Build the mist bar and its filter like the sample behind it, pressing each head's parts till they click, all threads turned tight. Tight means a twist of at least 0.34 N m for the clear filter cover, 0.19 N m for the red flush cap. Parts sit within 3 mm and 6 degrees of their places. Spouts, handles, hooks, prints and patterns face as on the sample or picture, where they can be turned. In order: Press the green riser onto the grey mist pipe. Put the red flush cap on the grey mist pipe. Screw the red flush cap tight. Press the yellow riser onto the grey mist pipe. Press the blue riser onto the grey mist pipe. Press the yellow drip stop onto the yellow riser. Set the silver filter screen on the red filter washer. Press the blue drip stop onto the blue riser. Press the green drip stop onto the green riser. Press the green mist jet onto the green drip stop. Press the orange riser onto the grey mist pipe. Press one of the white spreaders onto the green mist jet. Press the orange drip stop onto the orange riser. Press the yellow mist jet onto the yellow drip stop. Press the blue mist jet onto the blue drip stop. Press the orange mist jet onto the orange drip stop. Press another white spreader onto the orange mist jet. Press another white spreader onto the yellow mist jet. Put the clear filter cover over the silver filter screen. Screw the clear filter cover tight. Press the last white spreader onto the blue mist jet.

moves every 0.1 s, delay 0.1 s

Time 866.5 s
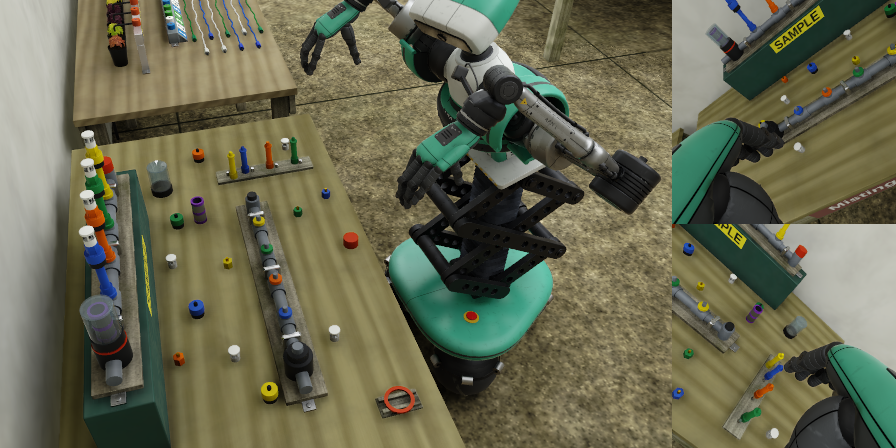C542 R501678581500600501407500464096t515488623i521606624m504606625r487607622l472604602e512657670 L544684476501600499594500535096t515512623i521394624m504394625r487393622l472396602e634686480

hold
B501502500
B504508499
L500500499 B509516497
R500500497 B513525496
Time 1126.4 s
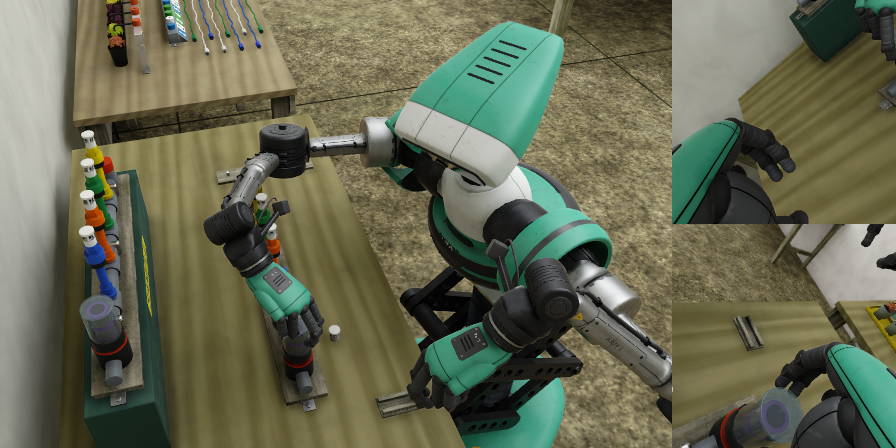C542 R482719424502600498584497447055t515512624i524581625m506581625r490540566l478539560e475691514 L536691373501600500598499521035t515478624i524428625m506428625r490460566l478461559e625695367

R501500501501449501500
R502500500501466501500
R501499500501486501500
hold
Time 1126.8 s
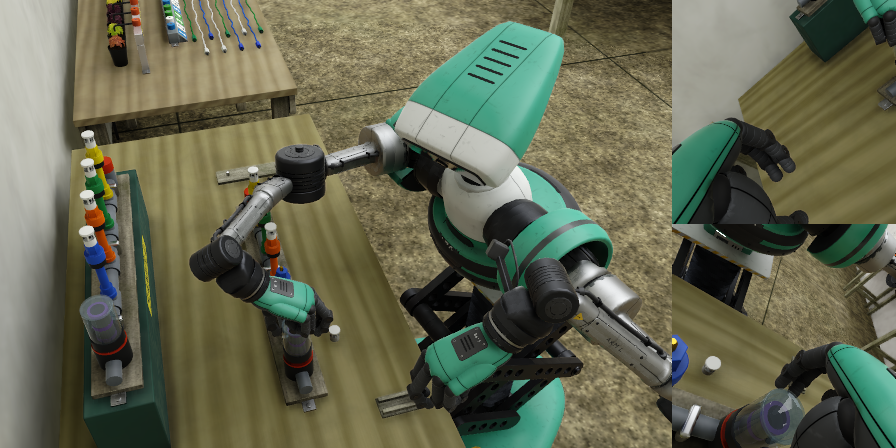C542 R483719424504600500599496510055t515512624i524581625m506581625r490540566l478539560e485688493 L537691373501600500598499521035t515478624i524428625m506428625r490460566l478461559e625695367

hold
hold
hold
Rt500505500i500495500m500495500
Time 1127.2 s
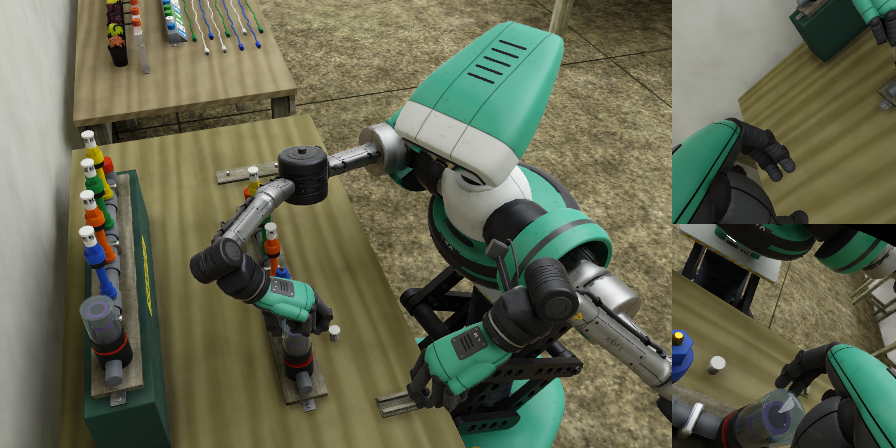C542 R482719425503600500599497512055t515512624i524581625m506581625r490540566l478539560e485688492 L536691373501600500598499521035t515478624i524428625m506428625r490460566l478461559e625695367

R500500500500501500500
Rt500505500i500495500m500495500
R500501500500501500500t500504500i500495500m500495500
R500501500500502500500t500499500i500495500m500495500
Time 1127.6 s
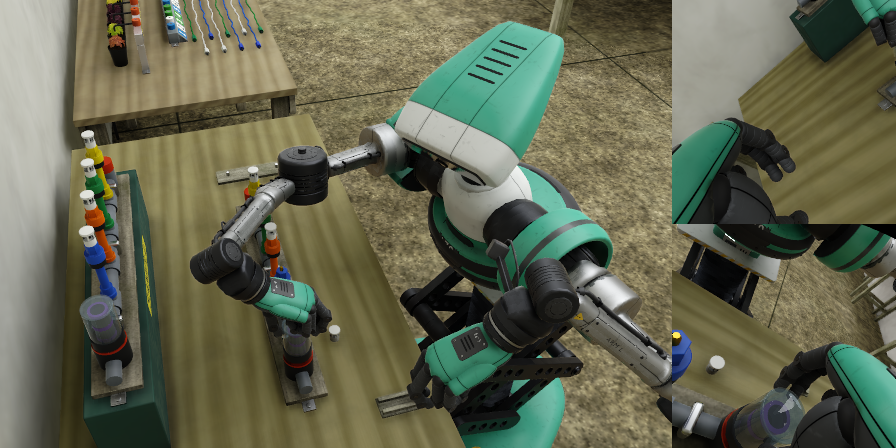C542 R482719424503600500599497511047t515515624i524577625m506577625r490540566l478539560e485688492 L537691373501600500598499521035t515478624i524428625m506428625r490460566l478461559e625695367

R500501500500505500500i500495500m500495500
R500500500500522500500t500501500i500499500m501500500e484501525
R499500500500540500500t501514498i499495499m500497499r500500499l501500498
R498499501500551500500t502525495i498491498m500492497r500500497l501500497
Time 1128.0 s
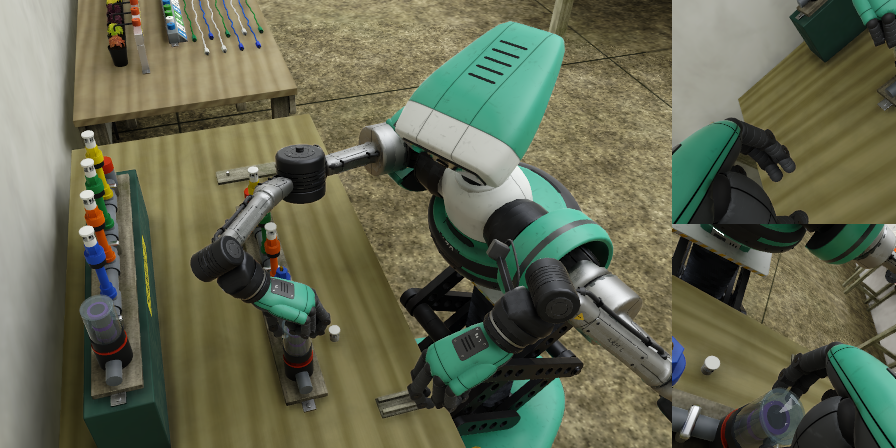C542 R483719424503600500600497498044t515514624i524574626m506573625r490540566l478539560e482689496 L537691373501600500598499521035t515478624i524428625m506428625r490460566l478461559e625695367

R499499501500553500500t503530493i498486497m499487496e479500558
R500499500499553500500r500500497l501500497
R500498500499553500500t503529493i498483497m499485496r500500497e492486551
R500498500499553500500m500486496l501500497
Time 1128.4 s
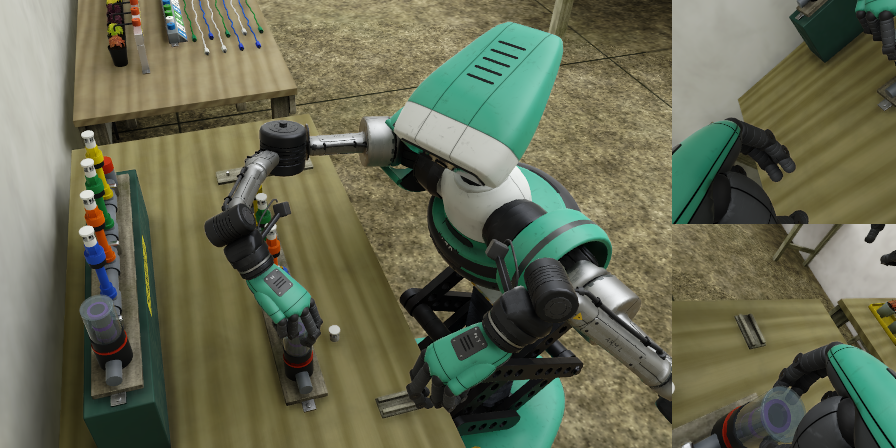C542 R482720424501600499566498425040t514518624i524574625m506572625r490540563l479539556e473687524 L537691373501600500598499521035t515478624i524428625m506428625r490460566l478461559e625695367

R500498500499553500500i498484496r500500497
R500498499499552500500r500500497l500500498
R500498499499550500500e509465510
R500498499499550500500t504530492i499486497r500501498l500501498
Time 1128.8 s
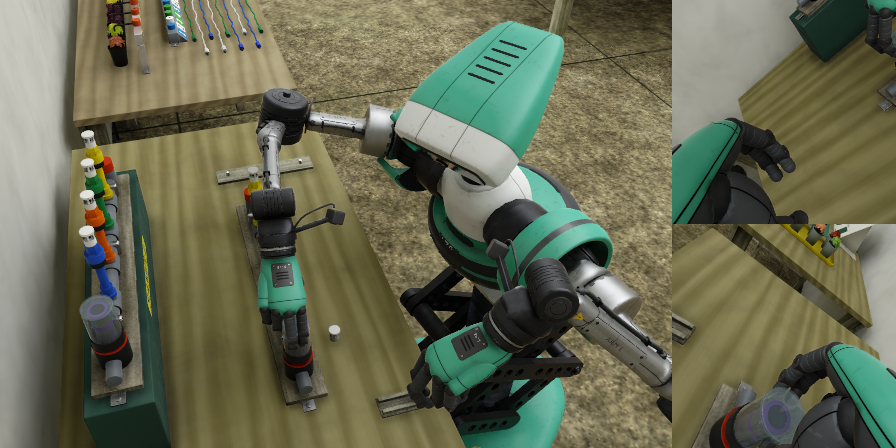C542 R482720424499600498506498400040t514517624i524573626m506572625r491540560l479539554e474679533 L537691373501600500598499521035t515478624i524428625m506428625r490460566l478461559e625695367

R500498499499550500500e514466485
R500498499500551500500
R500498498500553500500r499501499l500501499e518472465
R501498498500554500500
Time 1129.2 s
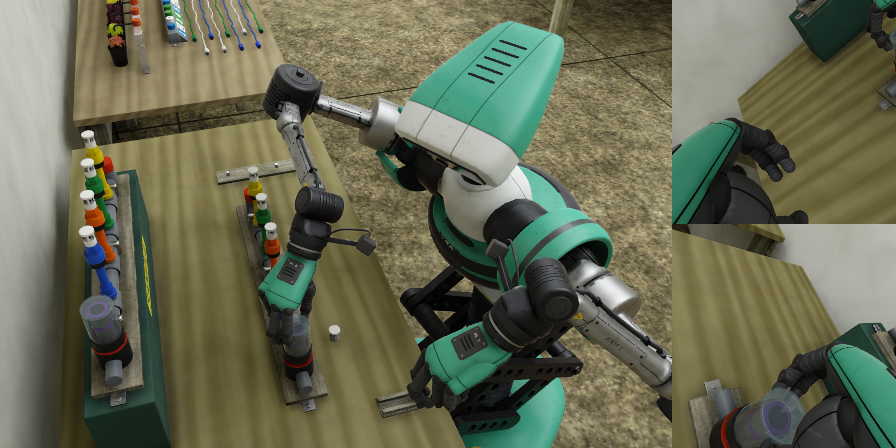C542 R482720425498600498439497421040t514517624i524572626m506572625r491540558l479540552e479666529 L537691373501600500598499521035t515478624i524428625m506428625r490460566l478461559e625695367

R501498499500553501500e523481453
R500499498501553501500t506531492r500501499l500501499
R501499498501554500500e525495449
R501499499500554500500
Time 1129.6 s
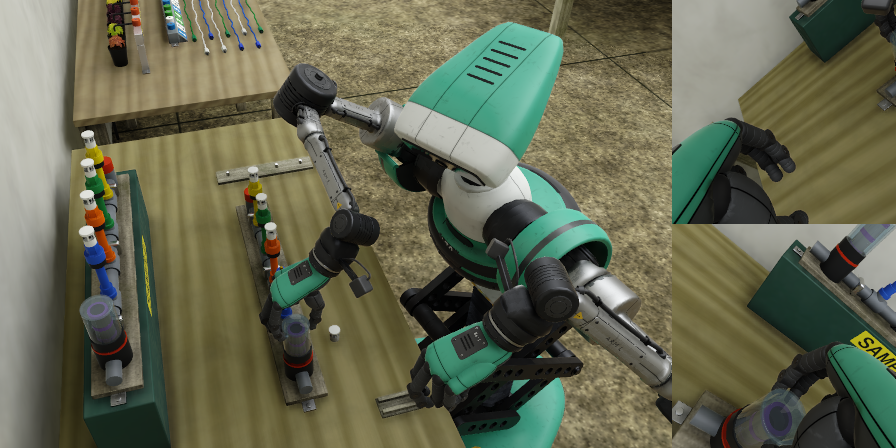C542 R482720425497600500401497484040t512516624i524572626m506571625r490541557l479541551e488658511 L537691373501600499598499521035t515478624i524428625m506428625r490460566l478461559e625695367

R501499499500553500500t509531492r500502499e513521455
R500499499501553500500
R500500499502552499500e522515462
R500499498501536500500e523502472
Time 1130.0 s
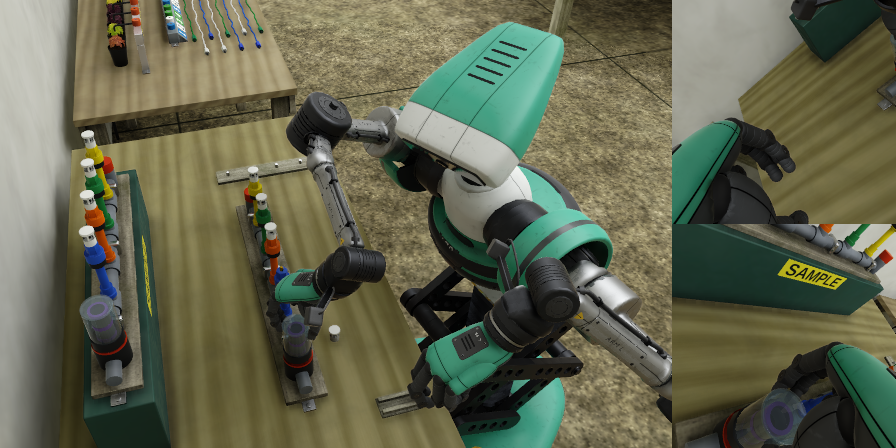C542 R482720425497600502418497557040t512517624i524572626m506572625r490543556l478542551e494664493 L537691373501600500598499521035t515478624i524428625m506428625r490460566l478461559e625695367

R500499498500516500500
hold
R499499499t510530492i498485496m499486495
Rt508526494i498487497m499488496
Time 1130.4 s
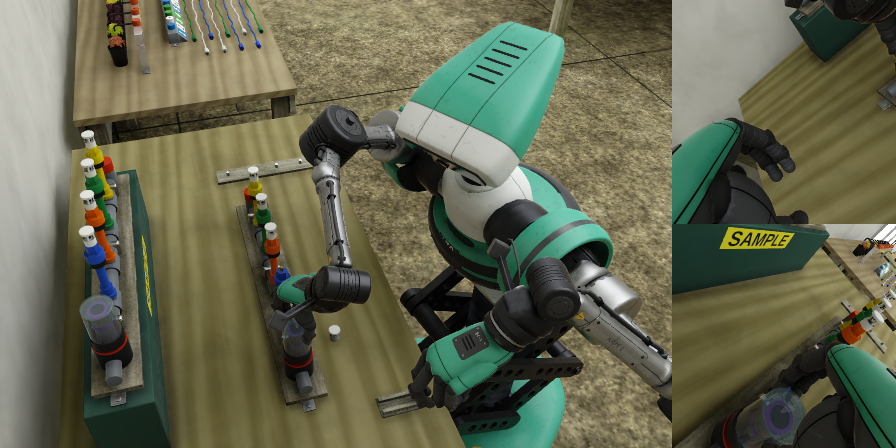C542 R482720425497600503440496580040t512517624i524573626m506572626r490543556l478542551e499664487 L537691373501600500598499521035t515478624i524428625m506428625r490460566l478461559e625695367

Rt503511499i499495499m500495499
R499498498t499500500i501500500m501500500
R499498498501499499500t499499500i501501500m501501500
R500499499501497499500t500499500i501502500m501502500
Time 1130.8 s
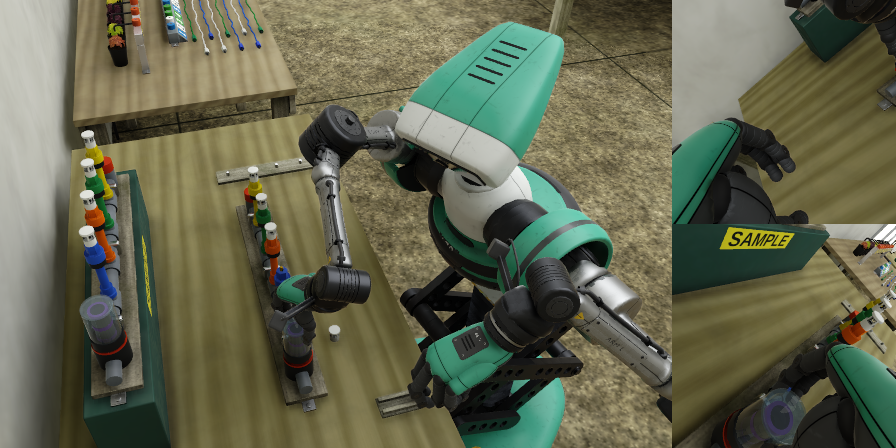C542 R482719425497600503440496580042t512516624i524573626m506573626r490543556l478542551e499664487 L537691373501600500598499521035t515478624i524428625m506428625r490460566l478461559e625695367

R501499499501482499500t502499500i500502500m500502500e488503511
R501499500500463499500t502497500i500505500m500505500e475505523
R500499500500451499500t502495500i499507500m500508500r500499502l500499501
R500499500500448500500t502497500m500507499r500498506l500498505e479489540
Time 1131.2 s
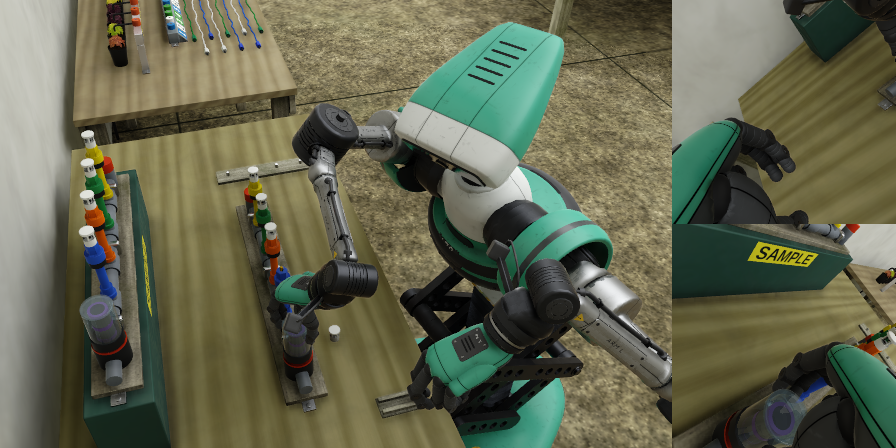C542 R482719425497600503421496561047t512514624i525576626m506576626r490543556l478542551e494665491 L537691373501600500598499521035t515478624i524428625m506428625r490460566l478461559e625695367

R501499500500447500500t502499500m500503499r500498504l500499504
R501499500500448500500r500498507l501499506
R500500500500448500500t501501500
R499500500500448500500r500499505l501499504
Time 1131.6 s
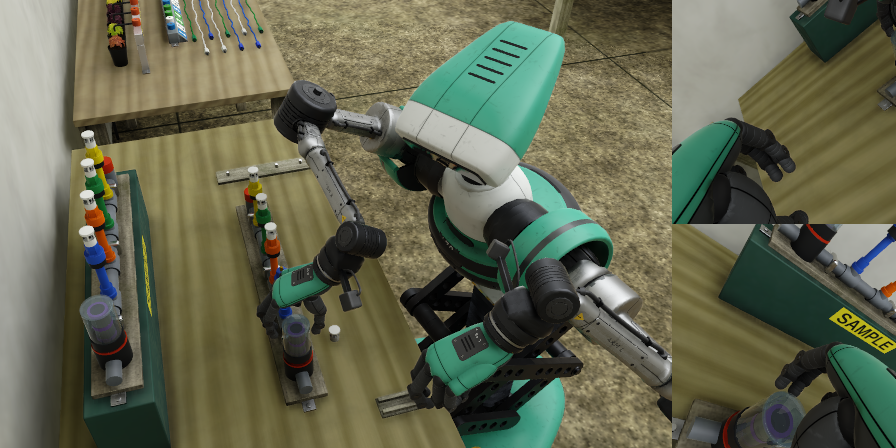C542 R482719424496600501402496481056t515511624i524582626m506582625r490540562l479540556e483664513 L537691373501600500598499521035t515478624i524428625m506428625r490460566l478461559e625695367

R500500501500448499500l500500502
R500500501500448499500e483524541
R500500500500448499500l500500501
R500500500500448499500e490525523
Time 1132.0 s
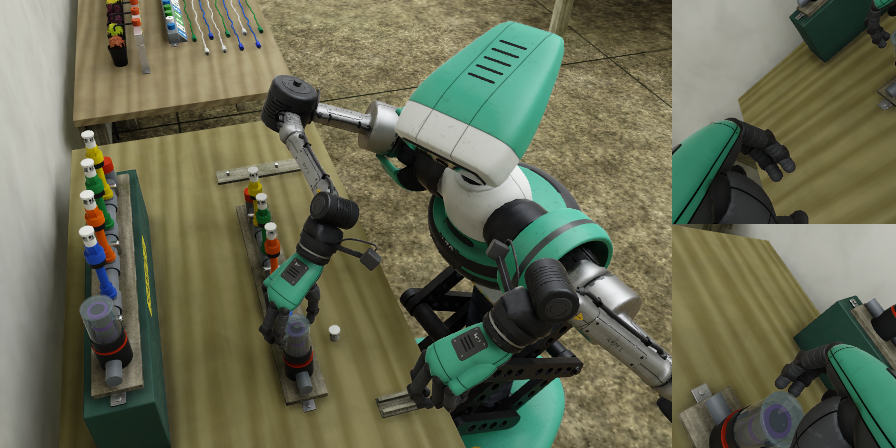C542 R482719424497600499435497424055t515512624i524582626m506582625r490540566l479539559e477671527 L537691373501600500598499521035t515478624i524428625m506428625r490460566l478461559e625695367

R499500500500449499500
R499500500499449499500
R500501500500449498500
R500501500500448498500
